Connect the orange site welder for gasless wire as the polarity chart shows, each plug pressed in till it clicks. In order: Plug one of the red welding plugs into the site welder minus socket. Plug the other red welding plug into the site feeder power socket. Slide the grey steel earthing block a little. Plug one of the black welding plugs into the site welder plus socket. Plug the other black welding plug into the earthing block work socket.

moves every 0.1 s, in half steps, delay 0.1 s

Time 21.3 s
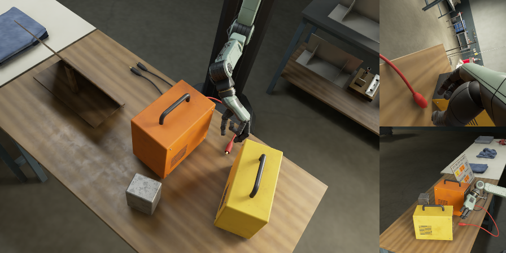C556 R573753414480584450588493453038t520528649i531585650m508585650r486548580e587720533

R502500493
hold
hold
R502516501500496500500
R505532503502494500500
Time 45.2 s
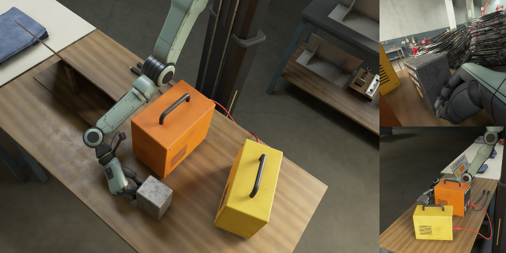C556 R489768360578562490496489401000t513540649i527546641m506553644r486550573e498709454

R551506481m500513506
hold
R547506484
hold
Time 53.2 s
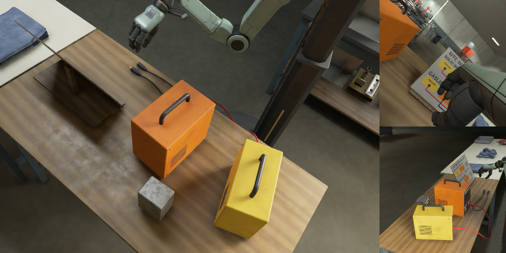C556 R476727504467593485443468424039t519527649i531585650m508585650r487548580e583717520

R504572529531506515500
R503572527533506514500
R505568526533504514500
R504562524528504514500
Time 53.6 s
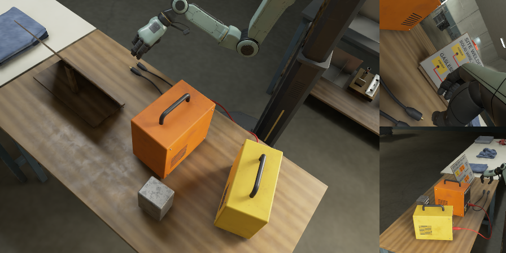C556 R477743512458590509443481420038t520528648i531585650m508585649r487548580e594720516

R505550520522504510500
R504538514517504508500
R501518508509502505500
R502506504
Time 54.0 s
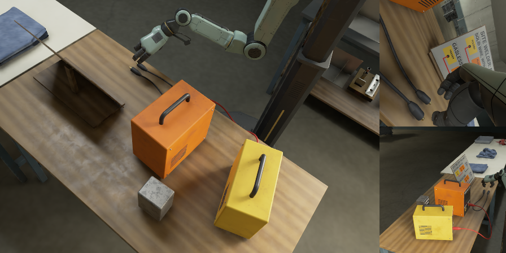C556 R477753517452584524442490419038t519528648i531585650m508585649r487548580e602721514

hold
hold
R501518502500504500500
R502536505502508499500
R506548508502508499500
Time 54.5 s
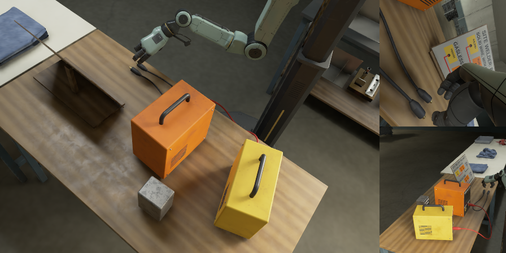C556 R478756517453585525440490421038t519528648i531585650m508585649r487548580e603721514

R506550508500506500500
R505544506500504500500
R502534505
R506526508
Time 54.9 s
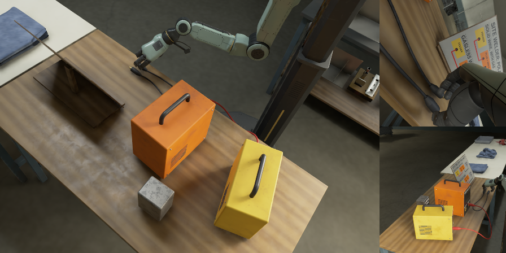C556 R478766519454585527437491423038t519528648i531585650m508585649r487548580e605721513

R509518511
R512514512
R509512511
R505508506
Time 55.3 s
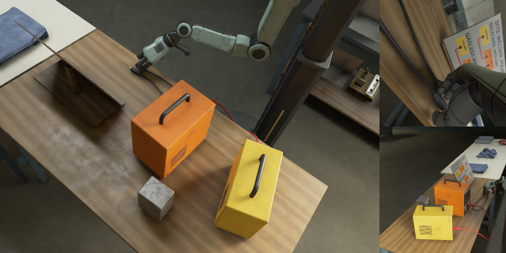C556 R481770521454584527437491423038t519528648i531585650m508585649r487548580e607721513

hold
hold
R500500500t500501500m500499500
Rt500504500m500496500
R499500498
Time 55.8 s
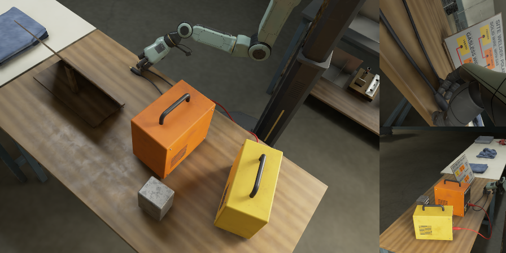C556 R481771522454584527437491423038t520528648i531585650m508584649r487548580e607721513

Rt500504500m501496500
Rt500503500m501499500
Rt500503500m500501500
Rt500503500
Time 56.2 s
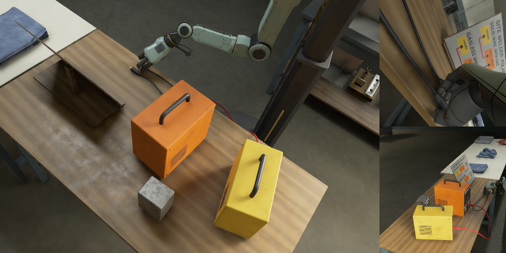C556 R481770521454584527437491423032t520532648i531585650m508581650r487548580e607721513

Rt500503500
Rt500503500
Rt500503500
hold
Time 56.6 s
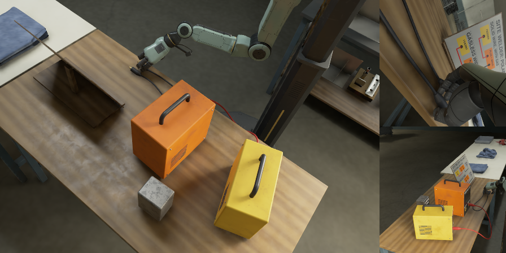C556 R481771521454584527437491423029t520536648i531585650m508582650r487548580e607721513

Rt499503500
hold
Rt500503500
Rt500503500
hold
Rt500502500
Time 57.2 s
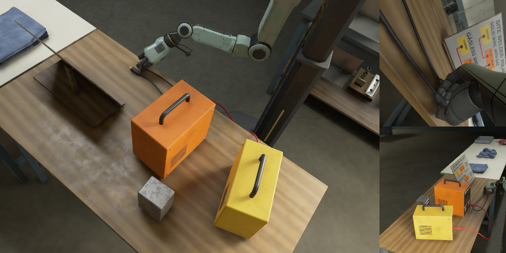C556 R481771521454584527437491423024t519541648i531585650m508582650r487548580e607721513

Rt500503500
hold
hold
Rt500502500
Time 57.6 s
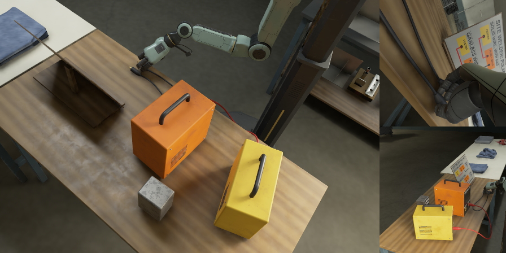C556 R481771521454584527437491423020t520544648i531585650m508582650r487548580e607721513

Rt500502500
Rt500502500
Rt500503500
Rt500504498i500496499m500498499r500500499
Rt501512495i499491498m500493498r500500497
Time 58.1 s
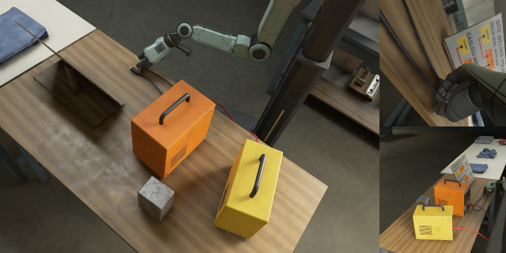C556 R481771521454584527437491423019t520546649i531585650m508583650r487548580e607721513

Rt502515494i499490498m500491498r500500496
Rt502518493i499489497m500491497
Ri499490498r500500496
hold
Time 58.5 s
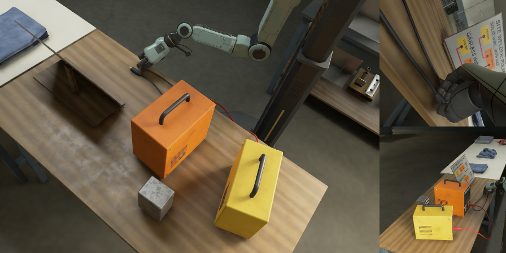C556 R481771521454584527437491423015t520547648i531583650m508580649r487548576e607721513

Rt502518493i499490498r500500497
Rt502519493r500501497
Ri499489497m500492497r500501497
Rt502520492r500501497
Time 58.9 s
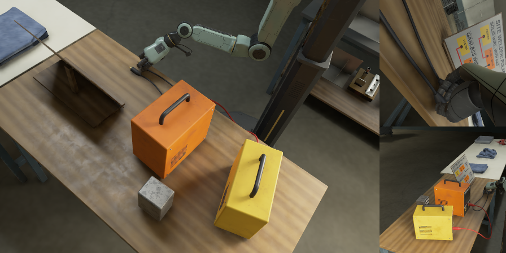C556 R481771521454584527437491423015t520548648i531583650m508580649r487549572e607721513

Rt502521492i498488497m499491497r500501497
R499490498
R503474497
R507456492502496499500i499488497r500502499
R512444488505490498500
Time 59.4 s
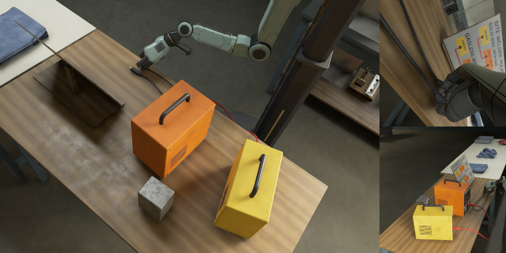C556 R481768521454584527437491423014t519548648i530583650m507580649r486550568e607721513

R513452485509482496500t503522491i499487497m500490497r500501499
R515474484513474494500t504525489i498486496m500489496
R516488482515468493500i498485496m500488496
R516490477515468493500t504526489
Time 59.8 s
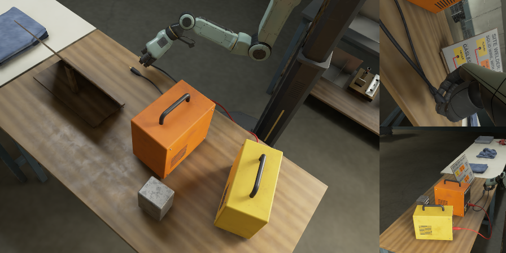C556 R484758518452584527450499413014t520548648i531583650m508580649r486552567e606721513

R522488470515468493500
R530488460515466493500
R540484447513468494500
R551482433512472492500
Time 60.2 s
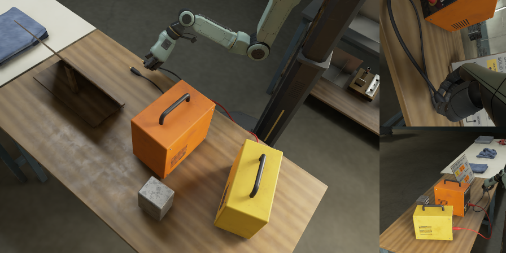C556 R490756510449583524474512404014t520548648i531583650m508580649r486552567e606721513

R562480428511474491500
R571480428511476491500
R572480432509476491500
R571482439509472491500
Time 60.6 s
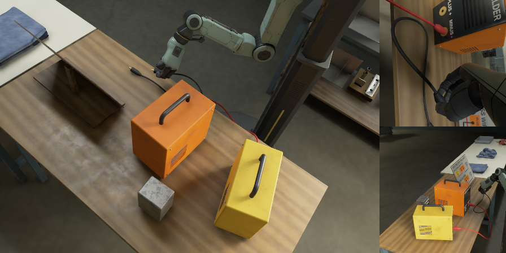C556 R502752496449583522491521403014t520548648i531583650m508580649r486552567e611721512

R565486449510468493500
R557490456511466495500
R549492462509466496500
R545492464509466496500
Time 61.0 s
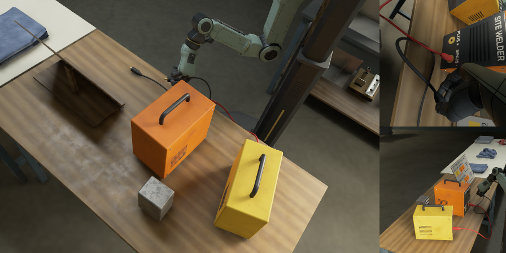C556 R516748484448583518515529406014t520548648i531583650m508580649r486552567e616721513

R543490465510466498500
R543490465513466499500
R548488461513468500500
R552482454517472503500
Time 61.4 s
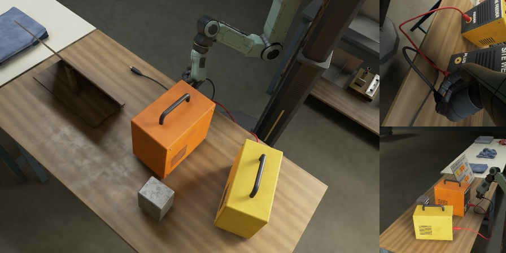C556 R526746476445583511539537416014t520548648i531583650m508580649r486552567e617721514

R555484451517478508500
R553490452513484509500
R552496454510488508500
R551502457509490509500
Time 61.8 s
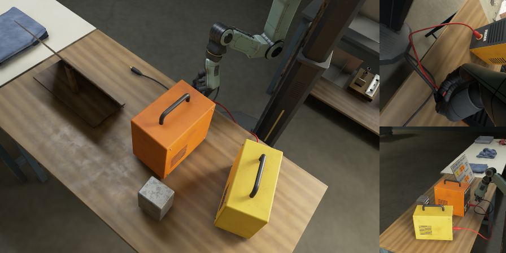C556 R537743466438578511550550429014t520548648i531583650m508580649r486552567e619721518

R553514456509488509500
R557526456508484507500
R558540458509480509500
R556552459511474510500
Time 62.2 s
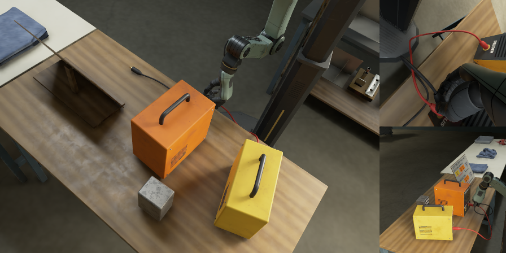C556 R550747455431571511553560440014t520548648i531583650m508580649r486552567e620720526

R548556461515472509500
R534552463514474507500t503525489m500487495
R512540464509480505500
R491520467503490501500
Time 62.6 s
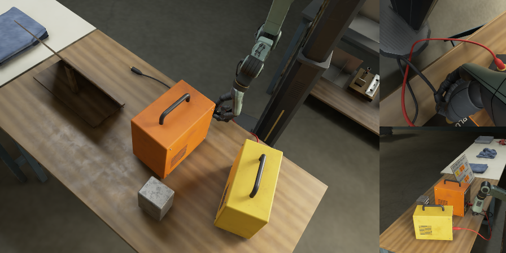C556 R559758446424565504557570458014t520548648i531582650m508580649r486552567e616720527

R487506477502496499500
R493500490
hold
R500500500497500499500
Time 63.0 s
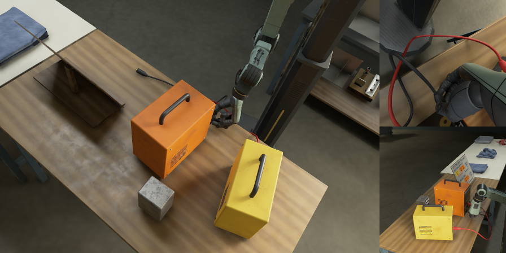C556 R557759441424564503558571461014t520548648i531582650m509580649r486552567e615721523

hold
hold
hold
hold
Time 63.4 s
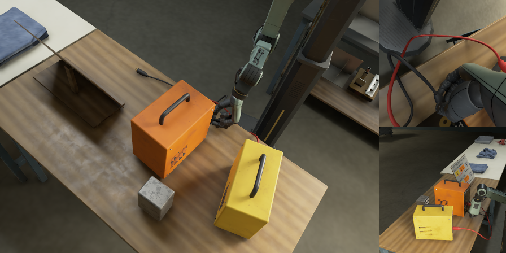C556 R557759441424565502559570460014t519548648i531582650m509580649r486552567e615721524

hold
hold
hold
hold
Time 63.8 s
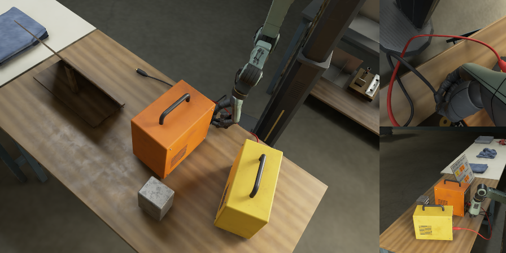C556 R557759441424565502559570460014t519548648i531582650m509580649r486552567e615721524

hold
hold
hold
hold
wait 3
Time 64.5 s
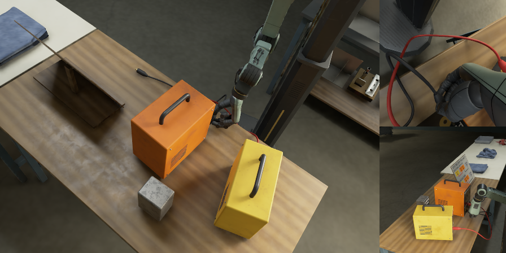C556 R557759441424565502559570460014t519548648i531582650m509580649r486552567e615721524

Rt505525489m499486494
hold
hold
hold
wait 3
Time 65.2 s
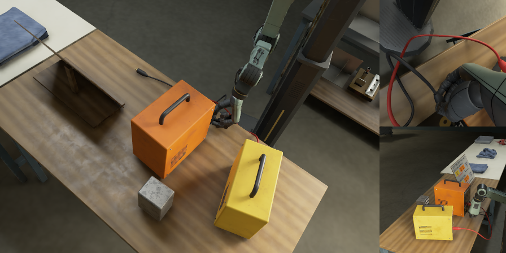C556 R557759441424565502559570460014t520548648i531582650m508580649r486552567e615721524

hold
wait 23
R498498501
R485496507500496500500
R473496508498494501500
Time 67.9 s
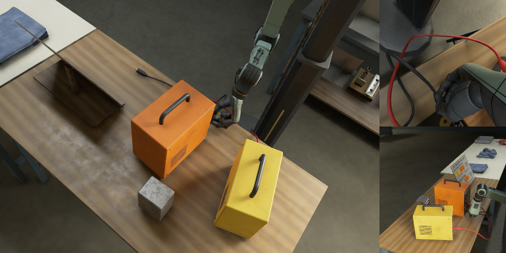C556 R556759442424565501559570461014t520548648i531582650m508580649r486552567e616721523

R474498501498494501500
R481498493
R486498489
R491500489
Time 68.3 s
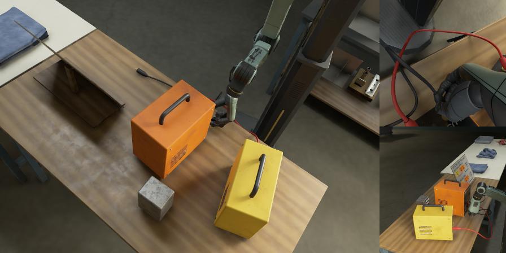C556 R551759441424565499560570462014t520548648i531582650m508580649r486552567e616721522

R493500490
R495500494
R495498494
hold
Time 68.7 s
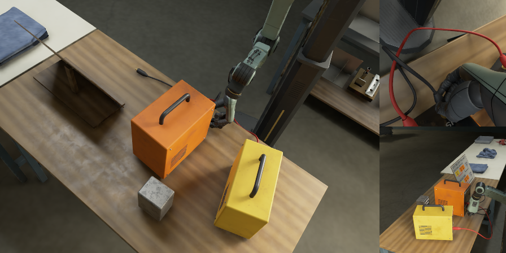C556 R551759440424565499560570462014t521548648i531582650m508580649r486552567e614721520

hold
hold
R496500495
R492498493
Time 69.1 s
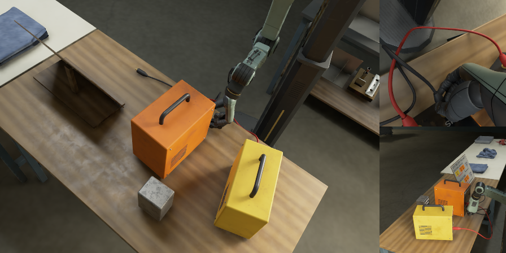C556 R550759440424565499560570462014t521548648i531582650m508579649r486552567e614721519

R490498492
R489498490
R489496490
R486496489t502524490
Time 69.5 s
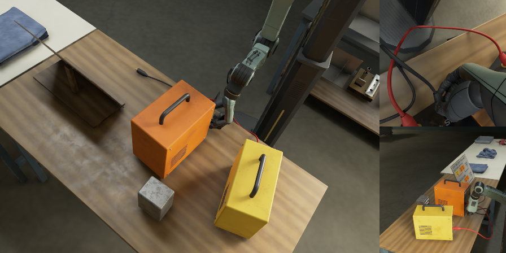C556 R549758439424565499560570463014t521548648i531583650m509579649r486552567e613721518

R483496486
R482496484
Rt501526488m499487495
hold
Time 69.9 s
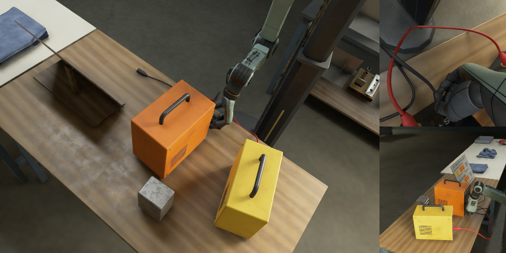C556 R549758438424565500561570463014t522549648i532584650m509580649r486552567e613721516

hold
R483496486
R480496485
R480496485
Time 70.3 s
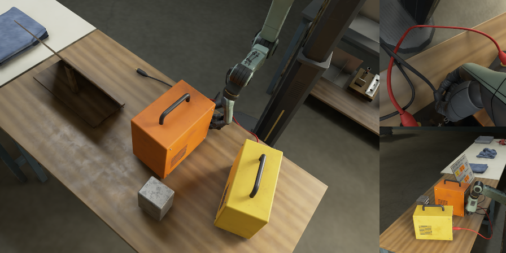C556 R548758438424566500561570463014t522550647i532584650m509581649r486552567e612721516

R481496487
hold
hold
R488498492t500512495i498491498m499493498
R494498496t500499500i500499500m500499500
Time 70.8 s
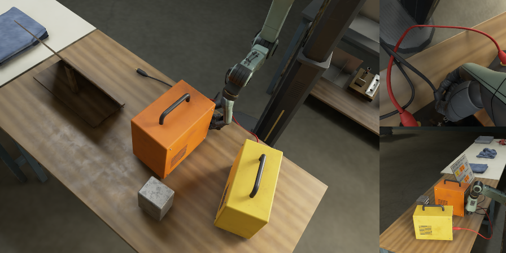C556 R548758438425566500561570463014t522551647i532585650m509582649r486552567e612721516

R499500498i500501500m500501500
R503500501t500499500
R502500504i500501500m500501500
Rt500499500i500501500m500501500
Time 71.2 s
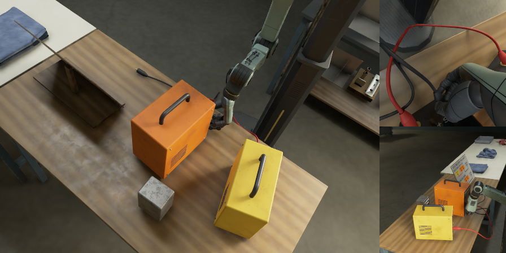C556 R548758438424565499560570462018t522548647i532587650m509583650r486552567e613721517

Rt500495500i500505500m500505500r500500501
R504498500t499484501i499507500m500509500r500498505
R517484499t498482501i499504500m499508500r500497508
R534468498t498485501i499500500m499502500r500497508
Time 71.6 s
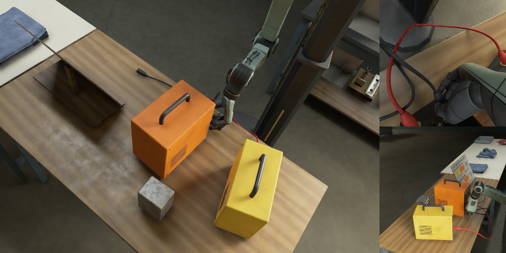C556 R549758438424564499560570462027t522543647i532591650m509588650r487551569e613721518

R547452496499502498500i499497500m499498500r500499507
R547440503497506497500m500496500
R517440523492516493500i500497499m500497500r500500503
R481450546485526487500t500499500i500497499m500497500
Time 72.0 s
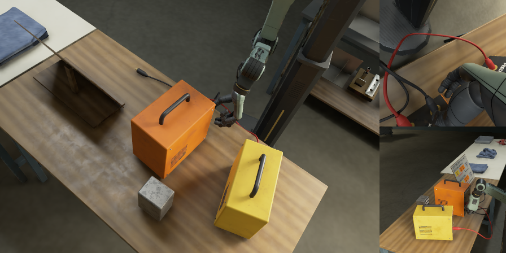C556 R558748438424565499560569460042t520529648i531591650m508589650r487548578e613721518

R456466557483532488500i500497500m500497500
R444478561486532489500i500497500m500497500
R440488560487530491500
R440494560489528494500i500497500
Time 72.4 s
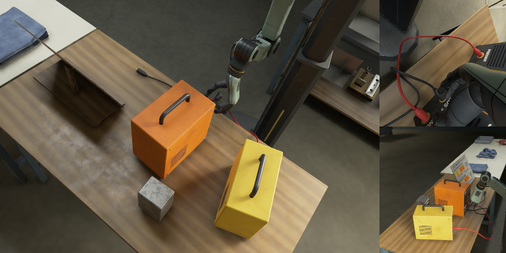C556 R550740450431572507555558440040t520528648i531587650m508586650r487548579e616721519

R440498560489528496500
R440500560489528494500
R440502560489528494500
R437504559488528497500
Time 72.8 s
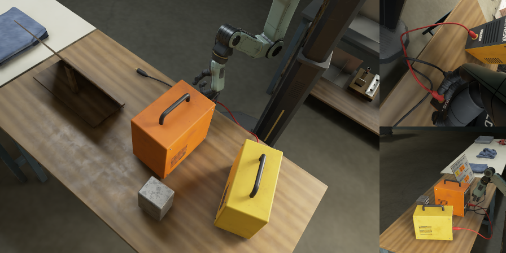C556 R537739463438577513544548424038t520528648i531584650m508585650r487548579e618721517

R435504560486530498500
R435508560485532500500
R433512557482532504500
R433516550482532504500
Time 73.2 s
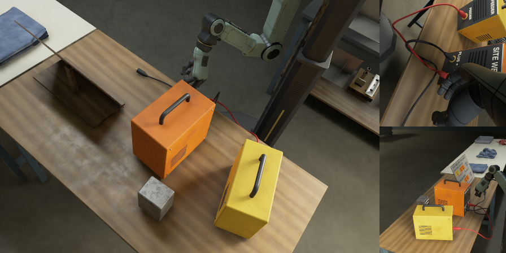C556 R524741477444581517527537411038t520528648i531584650m508585650r487548579e616721514

R433516546482532504500
R431516540481532506500
R431518536481532506500
R431520536481532506500
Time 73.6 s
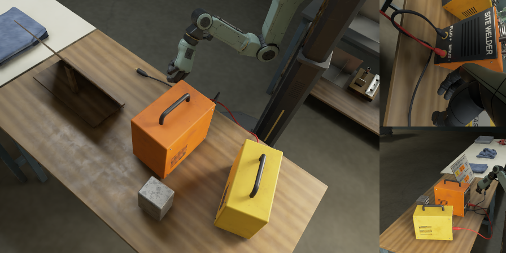C556 R507745488446582518500521402038t520528648i531584650m508585650r487548579e612721512

R429518537479532507500
R429518537479532507500
R431518536479532507500
R431518536481530506500
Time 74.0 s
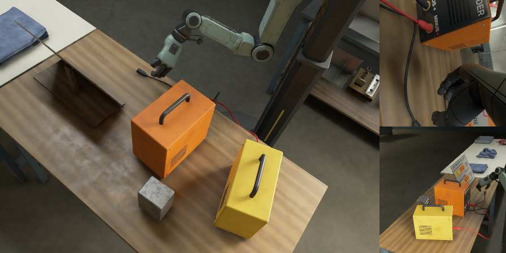C556 R493748496448583518478507403038t520528648i531584650m508585650r487548579e608721512

R432518535481528506500
R443514528483524506500
R457512522486520504500
R473508512493512503500
